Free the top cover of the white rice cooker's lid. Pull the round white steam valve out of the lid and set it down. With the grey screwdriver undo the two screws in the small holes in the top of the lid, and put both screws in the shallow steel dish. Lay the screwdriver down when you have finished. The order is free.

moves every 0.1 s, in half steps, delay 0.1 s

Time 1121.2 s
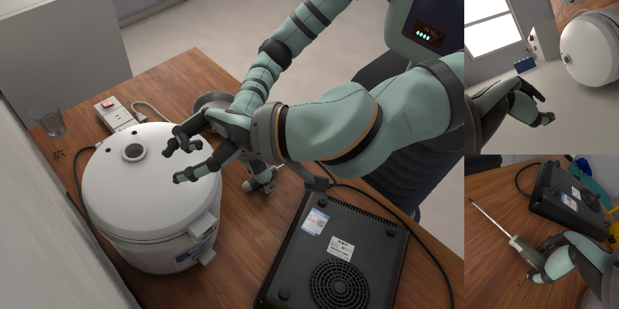C553 R516690371491595529556529423039t513513605i520565605m505565605e529649443 L483588312419547464541500409015t513480604i513441605m505463562e595554328

R502498501t500504500i500495500m500495500
Rt500504500i500494500m500495500
Rt500504500i500494500m500495500
Rt500504500i500499500m500495500
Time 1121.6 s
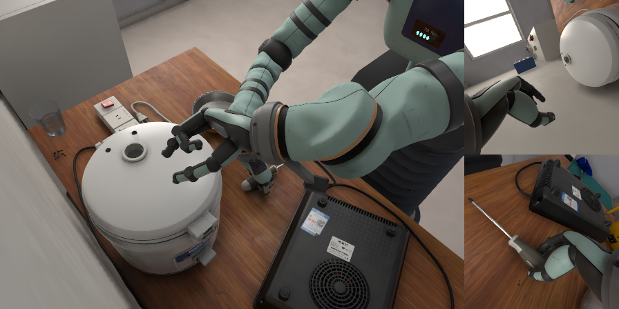C553 R516690372490595529556529423028t513518605i520559606m505559605e529649443 L483588312419547464541500409015t513480604i513441605m505463562e595554328

Rt500499500m500497500
Rt500507499i500495499m500498499
Rt501514497i499492498m500495498
Rt501519495i499490498m500493497
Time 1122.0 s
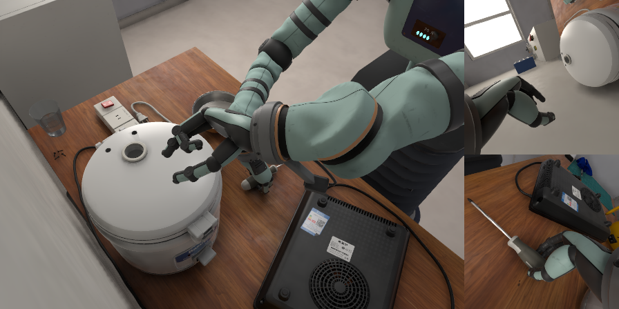C553 R516690371490595529556529423026t513518605i520557606m505556606e529649443 L483588312419547464541500409015t513480604i513441605m505463562e595554328

hold
Rt502518495i499490497m499492497
hold
R502498501t502518495
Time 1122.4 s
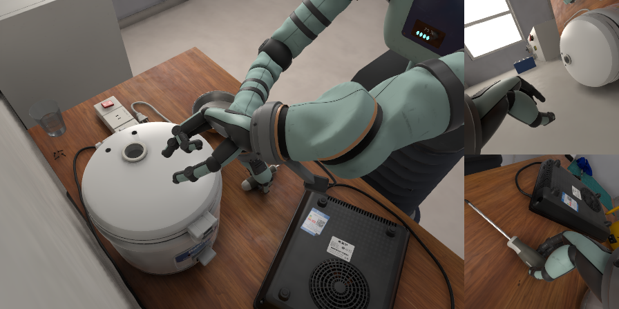C553 R516690372490595529556529423023t513520605i520556606m505556605e529649443 L483588312419547464541500409015t513480604i513441605m505463562e595554328

R502500501
hold
R502500501
hold
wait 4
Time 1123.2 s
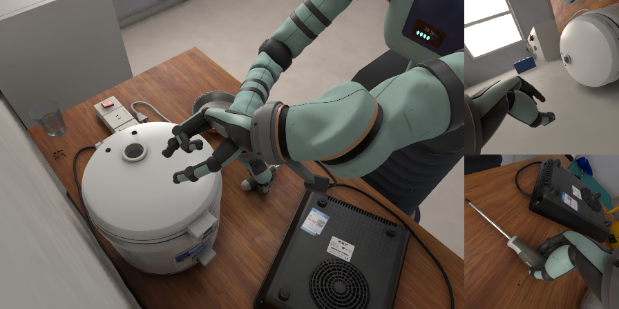C553 R516690371490595529556529423023t513520605i520556605m505556605e529649443 L483588312419547464541500409015t513480604i513441605m505463562e595554328

R502472501499500502500
R502442501498502504500e487488500
R496418500494504513500
R494404499490504522500
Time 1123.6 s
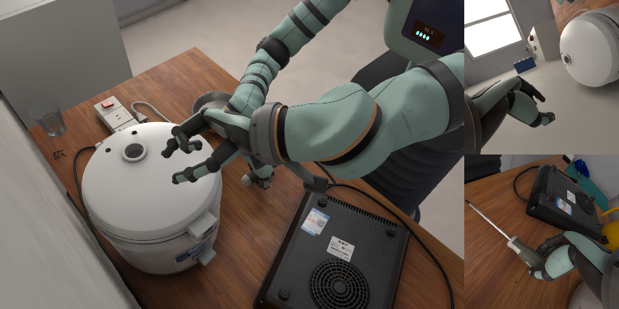C553 R515682371488595528555530422023t513520605i520556605m505556605e528648443 L483588312419547464541500409015t513480604i513441605m505463562e595554328

R492406498487504527500
R490416497485506531500e482482505
R488422497485506531500e487486500
R488424497486506533500
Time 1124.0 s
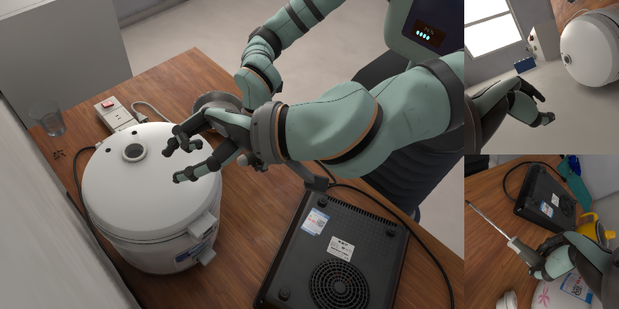C553 R512663371468593518545532416023t513520605i520556605m505556605e522643446 L483588312419547464541500409015t513480604i513441605m505463562e595554328

R488422497486506533500
R488422497484506532500
R488424497484506532500e488482492
R487424498486506533500e490482489
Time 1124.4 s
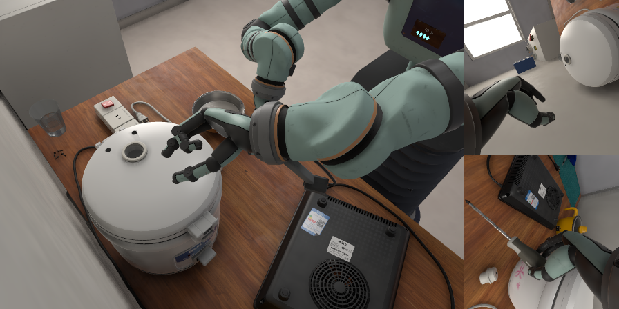C553 R508646369446584510532531411023t513520605i520556605m505556605e518638447 L483588312419547464541500409015t513480604i513441605m505463562e595554328

R485420495486506533500e487478485
R481420493484506532500e485476484
R473416491483506534500e484474483
R467412491485506535500e484470483
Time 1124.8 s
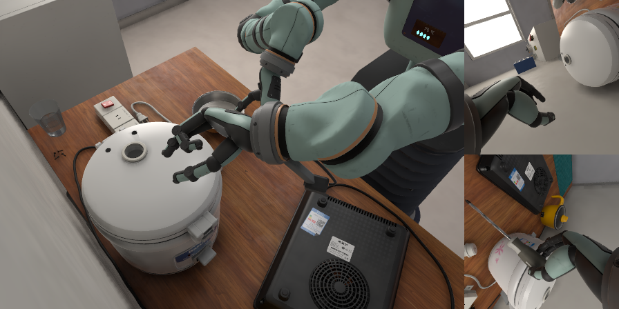C553 R503628368427568504521527406023t513520605i520556605m505556605e515633444 L483588312419547464541500409015t513480604i513441605m505463562e595554328

R465410490486506533500
R465410490484506532500
R465412490483506534500
R463412489485506535500
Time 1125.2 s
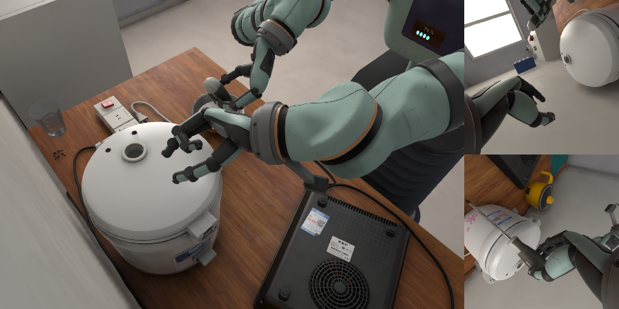C553 R494608365412548501510519402023t513520605i520556605m505556605e511626441 L483588312419547464541500409015t513480604i513441605m505463562e595554328

R461412488485506535500
R455416487484506532500
R437434483486504529500
R420456477489504523500
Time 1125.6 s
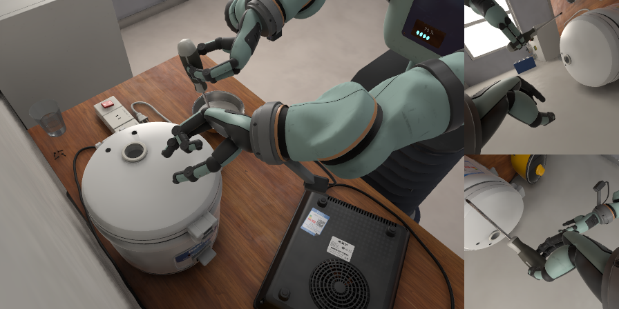C553 R483589362403525501501509400023t513520605i520556605m505556605e508617440 L483588312419547464541500409015t513480604i513441605m505463562e595554328

R408478474492502516500
R402492473494500513500
R402502473495500511500
R408504475496500509500
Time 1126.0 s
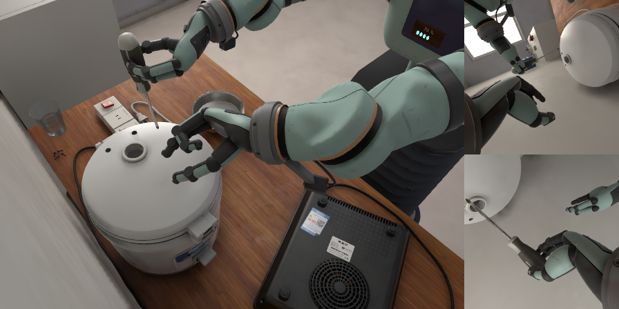C553 R461585356401514502498504400023t513520605i520556605m505556605e505611442 L483588312419547464541500409015t513480604i513441605m505463562e595554328

R425514480497500507500
R445522485
R463524489499498502500
R477522493499498502500
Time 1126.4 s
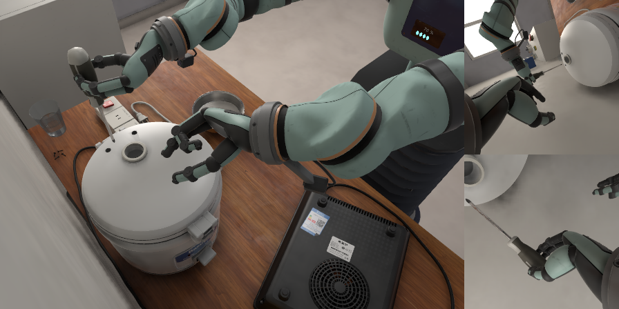C553 R445588352400509503497502400023t513520605i520556605m505556605e505608440 L483588312419547464541500409015t513480604i513441605m505463562e595554328

R491514496
hold
hold
R504496502
hold
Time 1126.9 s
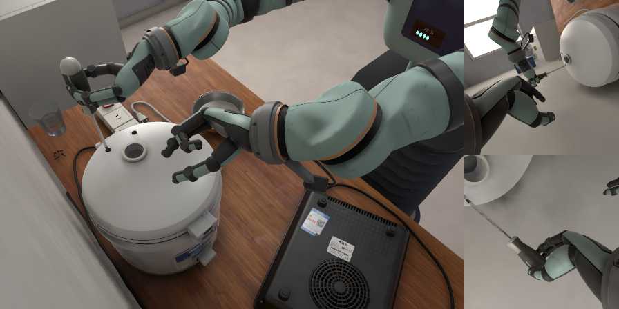C553 R443591351400509502498502400023t513520605i520556605m505556605e505609439 L483588312419547464541500409015t513480604i513441605m505463562e595554328

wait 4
R506494501
hold
hold
hold
R504500502
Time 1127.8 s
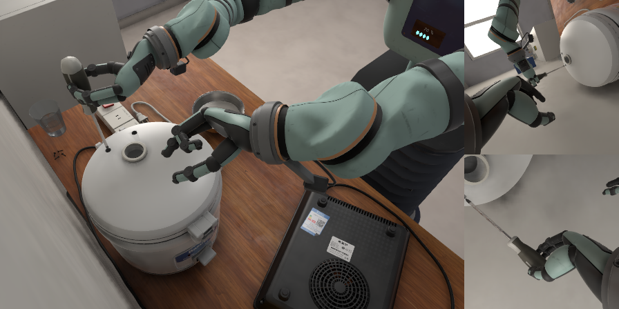C553 R443591351400509502498502400023t513520605i520556605m505556605e505609439 L483588312419547464541500409015t513480604i513441605m505463562e595554328

R504504502
R504506500
R504504500
hold
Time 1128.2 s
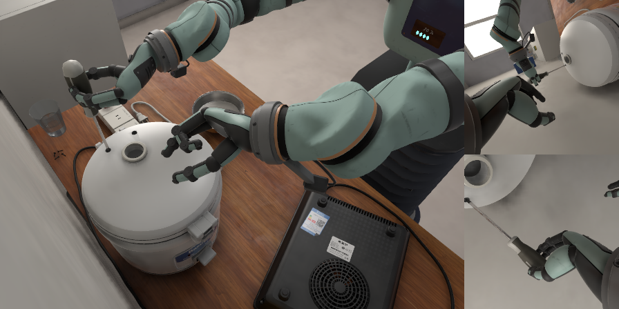C553 R443593351400509502498502400023t513520605i520556605m505556605e505610440 L483588312419547464541500409015t513480604i513441605m505463562e595554328

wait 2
R502498501
R502500501
R502502501
R503504499500502500500
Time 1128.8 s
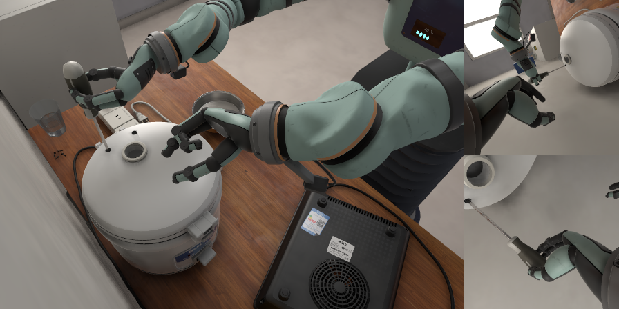C553 R443593351400509502498502400023t513520605i520556605m505556605e505610440 L483588312419547464541500409015t513480604i513441605m505463562e595554328

R504504497503506499500
R503502495504514497500
R499498488506526496500
R495496482506538496500
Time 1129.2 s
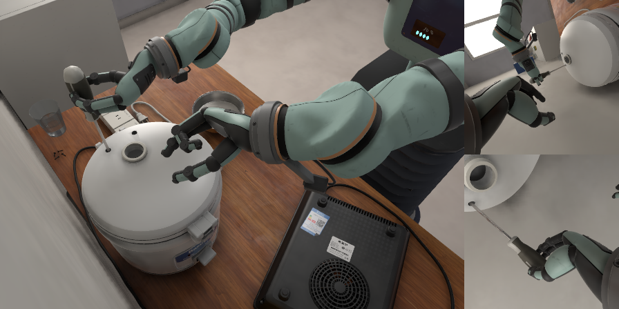C553 R443595351401510508492503400023t513520605i520556605m505556605e506611437 L483588312419547464541500409015t513480604i513441605m505463562e595554328

R493496481505544498500
R494496484505544498500
R496496485504538500500
R497496488504532502500
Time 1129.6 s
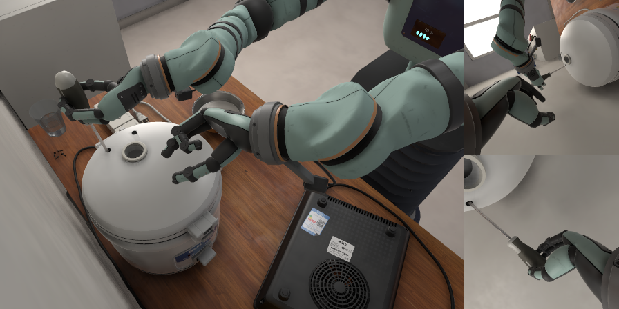C553 R440595348408512538463508408023t513520605i520556605m505556605e512607419 L483588312419547464541500409015t513480604i513441605m505463562e595554328

R499496493503524499500
R501496498503514499500
R504500502
R504502502500502500500
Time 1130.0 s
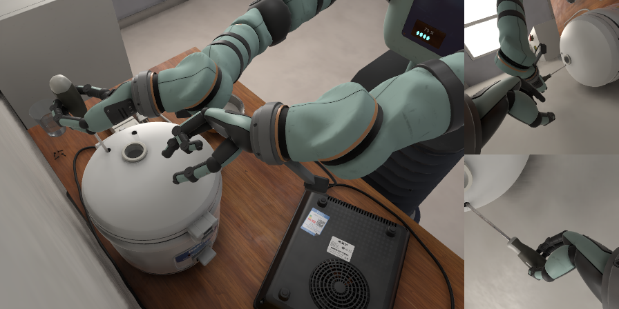C553 R439596346417510555446511416023t512520605i520555605m505556605e519600407 L483588312419547464541500409015t513480604i513441605m505463562e595554328

R503502504
hold
Rt504519495m501493498
R504496502
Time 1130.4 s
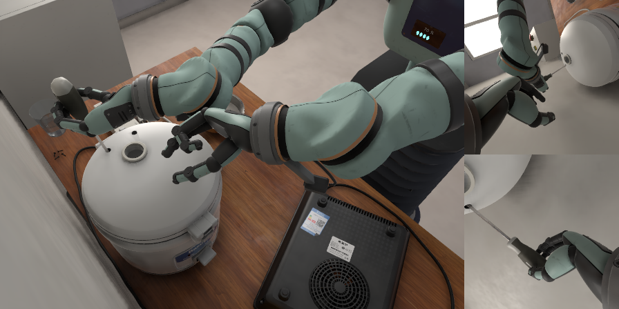C553 R439597346418510556445511417023t512520605i520555605m505556605e519600406 L483588312419547464541500409015t513480604i513441605m505463562e595554328

hold
hold
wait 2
R505496504
hold
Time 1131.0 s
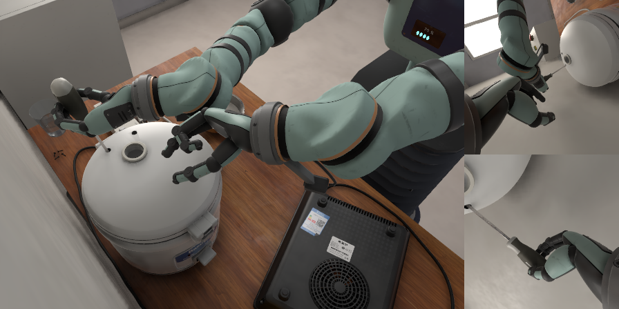C553 R439597346417510555445511417023t513520605i520555605m506556605e519600406 L483588312419547464541500409015t513480604i513441605m505463562e595554328

hold
R505496504
R506498505499500502500
R508500506496498503500
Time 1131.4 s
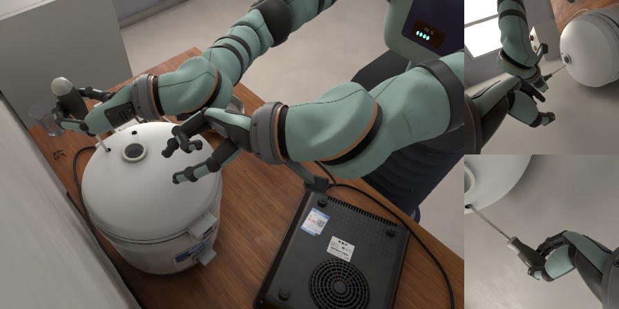C553 R439597347417510555445511417023t513520605i520555605m506556605e519600407 L483588312419547464541500409015t513480604i513441605m505463562e595554328

R511500510495484502500
R509500513496470500500
R508500515497466501500
R508502515497464501500
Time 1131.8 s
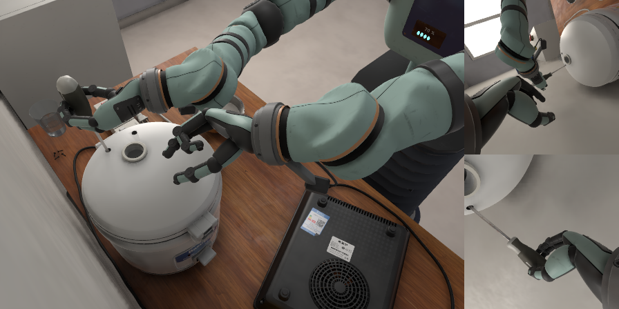C553 R441597348411511545456508411023t513520605i520556605m506556605e515607415 L483588312419547464541500409015t513480604i513441605m505463562e595554328

R509502513497462501500
R507502512497464501500
R507502512496464503500
R507502512496462503500
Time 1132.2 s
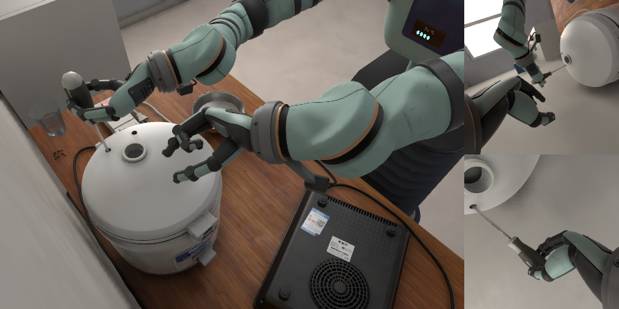C553 R442597349402510519481505402023t513520605i520556605m506556605e509612430 L483588312419547464541500409015t513480604i513441605m505463562e595554328

R507504512497462501500t505519494i498490497
R505504513497462501500
R502502510500462500500
R501502507501462498500
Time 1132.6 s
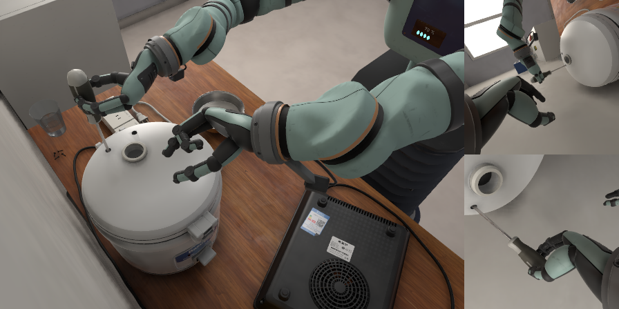C553 R444597351401508491509502400023t513520604i519556605m506556605e505611445 L483588312419547464541500409015t513480604i513441605m505463562e595554328

R500502504501462498500
R499502506500464500500
R500502504500478500500
R501502503
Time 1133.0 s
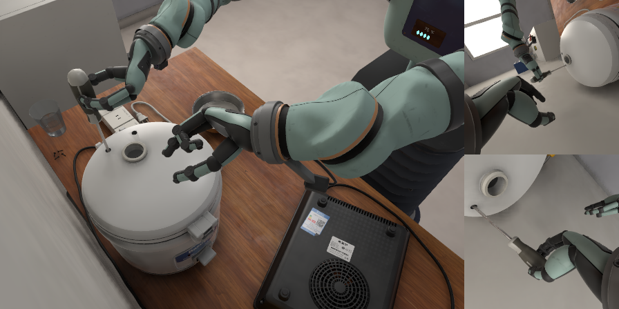C553 R444597351407508465535502407023t513520604i519556605m506556606e502602455 L483588312419547464541500409015t513480604i513441605m505463562e595554328

hold
hold
hold
Re503520490
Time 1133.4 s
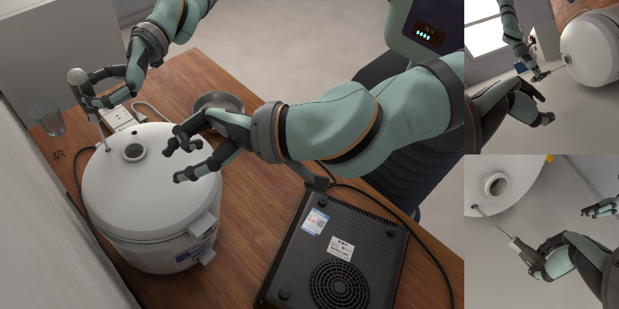C553 R443597352408508462538502408023t513520604i519556605m506556606e502601456 L483588312419547464541500409015t513480604i513441605m505463562e595554328

R503500499m499492497e507546481
Re512558475
Re518564467
Re523568458
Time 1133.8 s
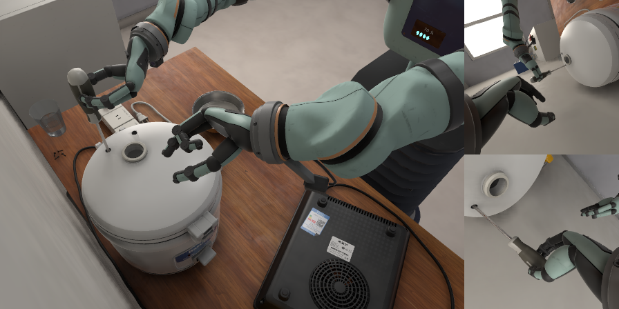C553 R443596352408509462538502408023t513520604i519556605m506556606e503609454 L483588312419547464541500409015t513480604i513441605m505463562e595554328

Re529568450
Re533564441
R503500499e539558432
Re540546431
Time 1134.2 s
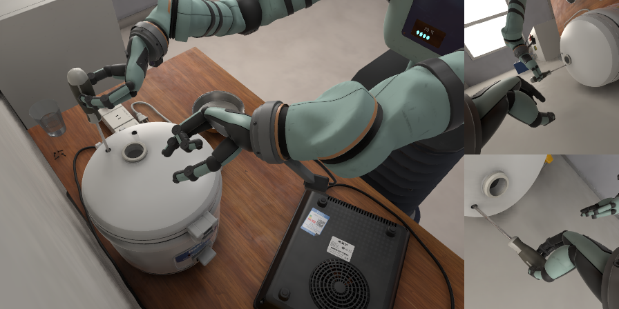C553 R443596352408509462539503408023t513520604i519556605m506556605e509623444 L483588312419547464541500409015t513480604i513441605m505463562e595554328

R503502499e526526455
Re511508483
hold
hold
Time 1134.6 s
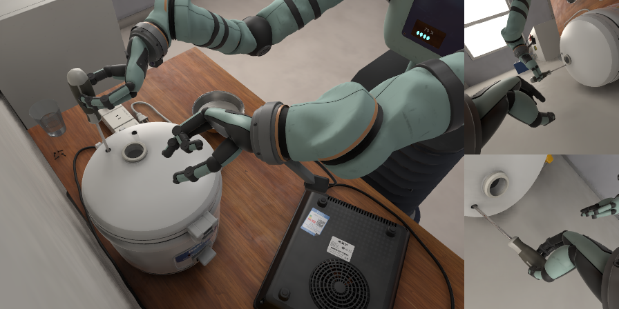C553 R443597352408508462539503408023t513520604i519556605m506556605e515629435 L483588312419547464541500409015t513480604i513441605m505463562e595554328

hold
hold
hold
R502500501501490498500
R501500503501476498500
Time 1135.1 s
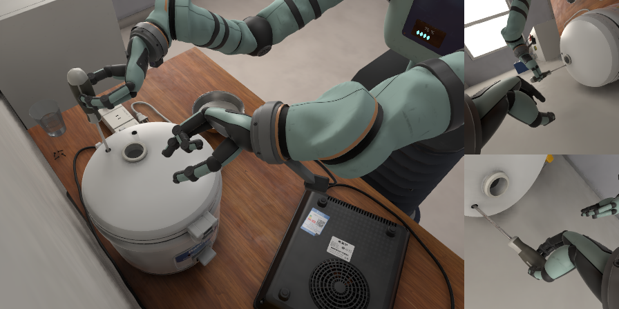C553 R443597352408508462538502408023t513520604i519556605m506556605e515629435 L483588312419547464541500409015t513480604i513441605m505463562e595554328

R500500504500466500500
R499500506500462500500
R499500506500462500500
R498500504500462500500
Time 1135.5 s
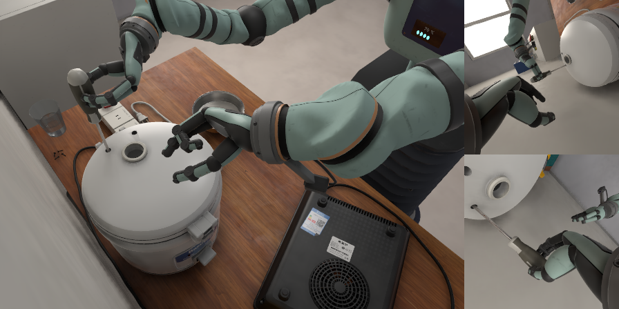C553 R443597352418509443558503418023t513520604i519556605m506556605e511624440 L483588312419547464541500409015t513480604i513441605m505463562e595554328

R498500504500462500500t504518495m499491496
R498500504501462498500
R501500503501470498500
R502498501500486500500
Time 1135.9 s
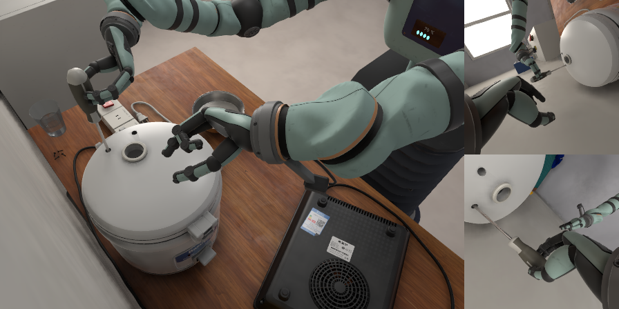C553 R443597352437509422578503437023t513520604i519556605m505556605e508616438 L483588312419547464541500409015t513480604i513441605m505463562e595554328

hold
hold
R505492498
R505486498501504498500
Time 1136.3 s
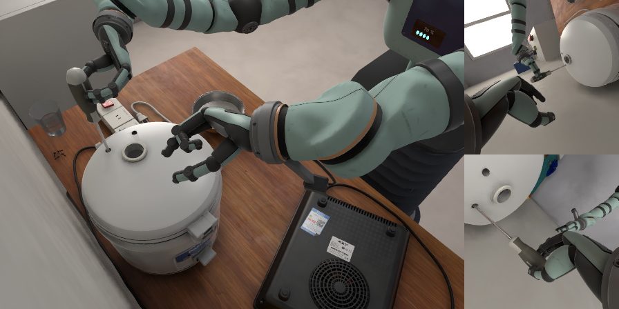C553 R443597352442509419582503442023t513520604i519556605m505556605e507614436 L483588312419547464541500409015t513480604i513441605m505463562e595554328

R504488495501524498500
R506494492504546497500
R506496487506562496500t502518495i500490498m500492497
R508496484505572498500
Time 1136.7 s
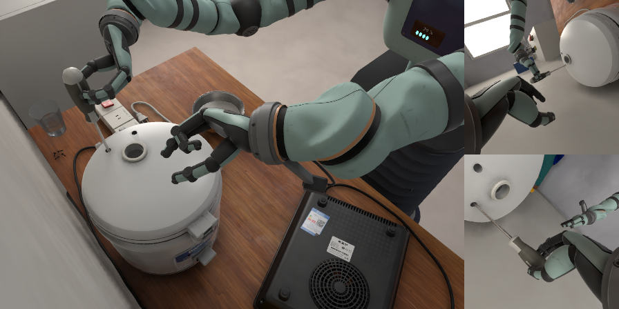C553 R442596352428511431569503428023t514520604i519556605m505555605e508618439 L482588312419547464541500409015t513480604i513441605m505463562e595554328

R508494479504578502500
R501494479504582502500
R497494479504588502500
R497496479504592502500
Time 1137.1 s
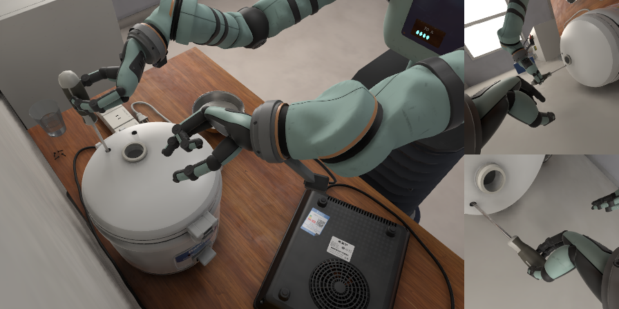C553 R441596349403514482519506402023t514520604i521556606m506555605e513623431 L483588312419547464541500409015t513480604i513441605m505463562e595554328

R498496481505588504500
R500496482507578503500
R502494486505558503500
R505494494504528502500
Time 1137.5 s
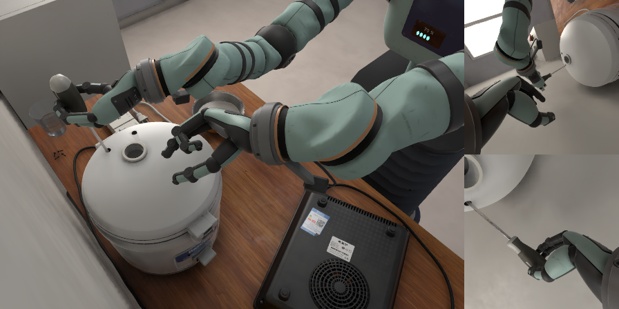C553 R439596347411512544457510410023t513520604i521555606m506556605e524613405 L483588312419547464541500409015t513480604i513441605m505463562e595554328

R506498501
R503504504
R502506505
R503502504
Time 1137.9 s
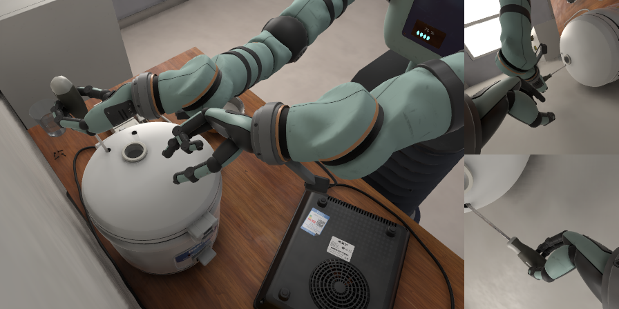C553 R439596346417511555446511417023t513520604i521555606m506556605e526606401 L483588312419547464541500409015t513480604i513441605m505463562e595554328

hold
hold
hold
R505498504
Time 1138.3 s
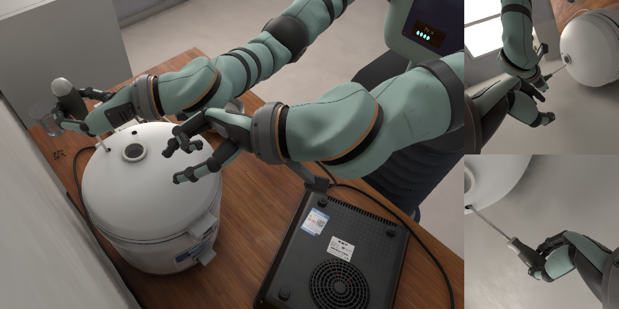C553 R439597346417511555446511417023t513520604i521555606m506556605e526607401 L483588312419547464541500409015t513480604i513441605m505463562e595554328

R505500507499500502500
R509500509496494503500
R510500511495480502500
R509500513496468500500
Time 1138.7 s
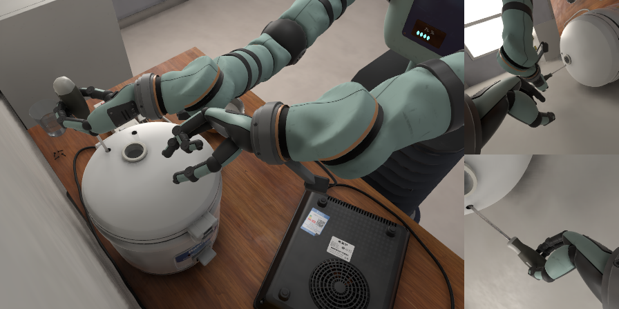C553 R440597347416510553447509415023t513520604i521555606m506556605e526610402 L483588312419547464541500409015t513480604i513441605m505463562e595554328

R508502515497464501500
R508502515496464503500
R506502514496464503500
R506502514497464501500
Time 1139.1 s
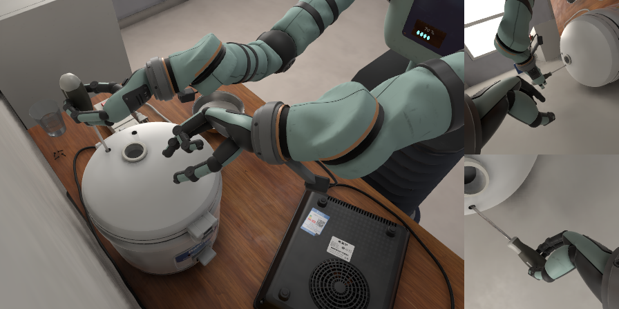C553 R442597349405511530471506405023t512520604i520556606m505556605e523623412 L483588312419547464541500409015t513480604i513441605m505463562e595554328

R507502512497462501500
R506504512496462503500
R505504513496462503500
R505502513499462502500t505518496i498490497
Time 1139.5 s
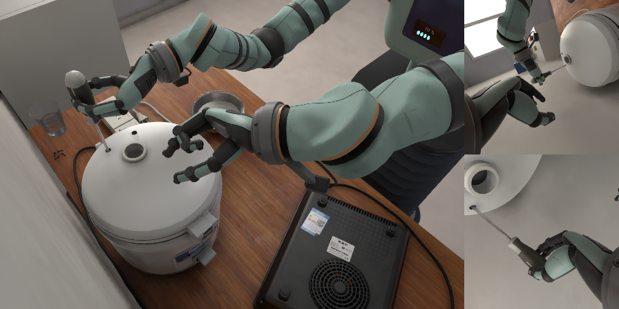C553 R443597350400509502498503400023t512520604i520556606m505556605e519628424 L483588312419547464541500409015t513480604i513441605m505463562e595554328

R502502510500464500500
R498502508500462500500
R499502506501462498500
R499502506501462498500
